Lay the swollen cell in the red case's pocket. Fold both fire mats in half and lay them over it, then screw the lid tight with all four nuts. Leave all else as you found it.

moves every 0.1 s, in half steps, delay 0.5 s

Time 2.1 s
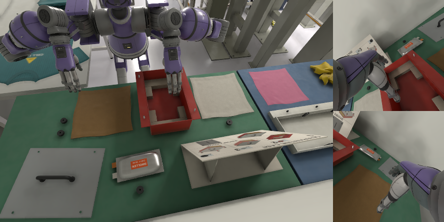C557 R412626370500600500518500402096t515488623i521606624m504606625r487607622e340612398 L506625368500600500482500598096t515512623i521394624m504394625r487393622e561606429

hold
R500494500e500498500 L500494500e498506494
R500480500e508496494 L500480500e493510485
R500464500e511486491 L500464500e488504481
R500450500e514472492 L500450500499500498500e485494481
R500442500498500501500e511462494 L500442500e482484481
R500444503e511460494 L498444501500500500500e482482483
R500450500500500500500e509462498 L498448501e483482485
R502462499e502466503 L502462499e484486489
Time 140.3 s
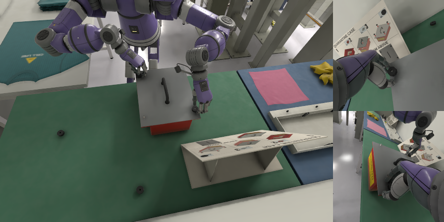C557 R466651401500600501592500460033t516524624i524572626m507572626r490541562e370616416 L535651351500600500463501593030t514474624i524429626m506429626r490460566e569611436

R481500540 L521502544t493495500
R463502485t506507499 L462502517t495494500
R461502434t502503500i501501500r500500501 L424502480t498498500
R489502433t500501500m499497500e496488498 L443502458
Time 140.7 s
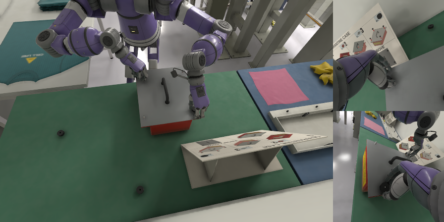C557 R470651400500600501591501459033t511520625i523568625m506568625r490541562e374616414 L536651347500600500465500594033t522479625i524431625m506431625r490460566e567612433

R522502470t499499500i499497499m499496500r500500501e526492485 L495504461
R542500521m500499500e535500483 L545502486t502500500
R538500549 L563502509
R523500543 L549502515
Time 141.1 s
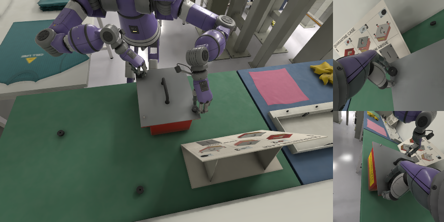C557 R466651401500600501592500460032t516525624i525572626m507572625r490541562e370617416 L535651351500600499463501593031t513474624i524428626m506428626r490460566e569612436

Rt505506500 Lt493494499
Rm500501500 Lt493491499
Rr500500502 L502502496t495492499
Lt496491498
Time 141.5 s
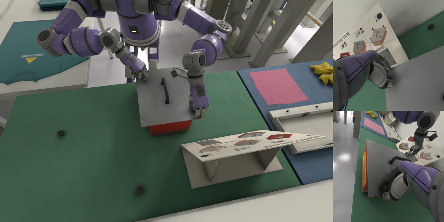C557 R470651400500600501591501459034t511519624i524569625m506568625r490541563e374616414 L536651347500600500465500594033t522479625i524431625m506431625r490460566e567612433

Rt499500500 Lt497490498
hold
R502502499 Lt500493499
Rt499500500 Lt502496499
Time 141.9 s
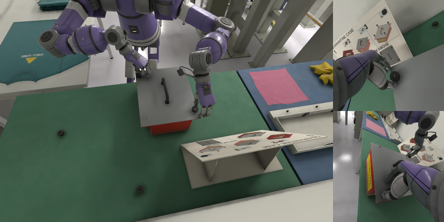C557 R473651404500600501591500459030t516524624i524569625m506569625r490541563e376617413 L541651348500600500464500593035t516480625i524431625m506431625r490460566e569611437

Lt503498500i500499500
hold
Lt504500501
R491502507 L499502511i500499501
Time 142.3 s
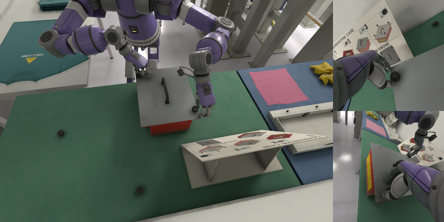C557 R473651404500600501591500459030t516524624i524569625m506569625r490541565e376617413 L541651348500600500464500593027t511473623i524432625m506431625r490460566e570611437

R474502522 L497502532t505501501
R461502502 L475502530
R454502454 L434504500t501503500i500502499e481514469
R473502430 L433504469t500503500e466520446
R507504447m498494499 L470504455t499503500e473512458
R532502493m499496500 L517502469
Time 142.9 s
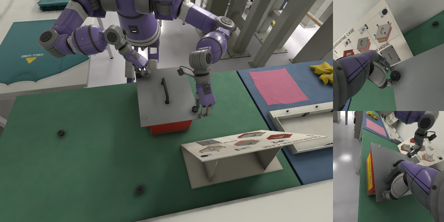C557 R471651406500600501591501459029t515525624i524569625m506570625r490541565e374617414 L541651351500600499464501593027t515472624i524429626m506431625r490460566e571610439

R543500540 L557502499
R524500557 L559502527
R494500558t508503500m500501500 L540502548
R470500520t511505500 L498504537t488495499
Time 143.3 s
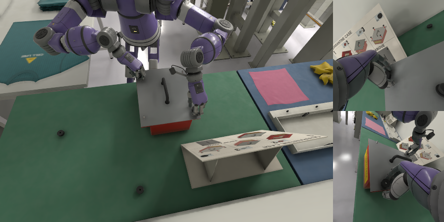C557 R466651397500600501591500460030t515524624i524569625m506569625r490541565e371616415 L532651347500600500464500593031t515476624i524431625m506430625r490460566e567612433

R460502455t508505499 L440502498t492496499
R474504427t503503500m500498500e479486506 L433502466t495498499i500501500
R505504448t498500500 L462502454t499500500
R533502497m500498500 L518502471t502501500
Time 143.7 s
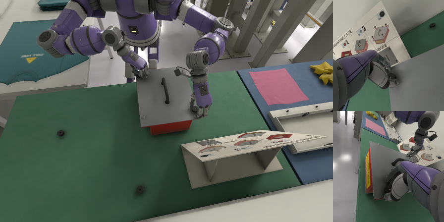C557 R470651404500600501591500459033t510520625i523569625m506567625r490541565e375617413 L539651349500600500464500593034t525480625i524431625m506431625r490460566e569611436

R543500540 L558500500t503501501
R524500544m500501500 L550502519
R494502522m500502500 L513502520
R483500498t511506500 L490504513t493494499
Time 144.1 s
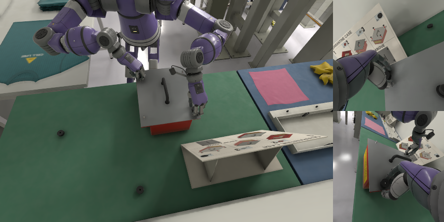C557 R466651397500600501591500460028t517525624i524569625m506568625r490541565e371615415 L532651347501600500464500593029t512474624i524431625m506431625r490460566e566613433

R487500490t506505500i500500501 L490504503t491495499
Rt501501500 Lt492496499
R499502498t498500500 Lt492497499
hold
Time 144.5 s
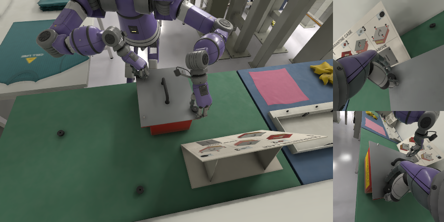C557 R470651402500600501591500459032t512521624i524569625m506568625r490541565e374616414 L538651349500600500464500593033t523479625i524431625m506431625r490460566e569611436

Rt499504500i500493499m500496500r500500502 Lt498500500i500504500m500505500
R500502500500502500500 L504502499500502500500t501500500
R500502500500504500500t500501500m500496500 L503502500500504500500i500504500m500505500
Rt500501500i500499500m501500500 L502502499500504500500t501500500i500504500m500505500
